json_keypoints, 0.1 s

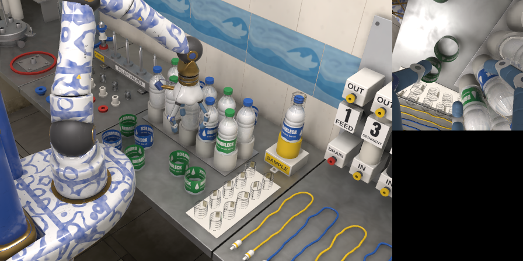R 426 -21 186, 0 1 -100, 100 2 0, 83, tips 0 -49 146, 43 25 147, -43 25 147. Base. Camera -341 -814 1027, 56 55 -62, 72 -69 4
{"arm": {"points": [425.6, -22.0, 306.1, 373.8, -21.9, 186.2, 477.2, -20.0, 186.1], "thumb": [0.0, -49.4, 146.2], "index": [43.4, 24.9, 146.8], "middle": [-42.9, 24.9, 146.6]}, "base": [0.0, 0.0, 0.000]}

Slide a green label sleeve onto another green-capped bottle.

{"arm": {"points": [403.3, -23.6, 260.3, 350.4, -23.9, 140.6, 454.4, -22.0, 139.9], "thumb": [0.0, -49.6, 146.2], "index": [43.7, 25.2, 146.8], "middle": [-43.0, 25.0, 146.6]}, "base": [0.0, -0.2, 0.000]}
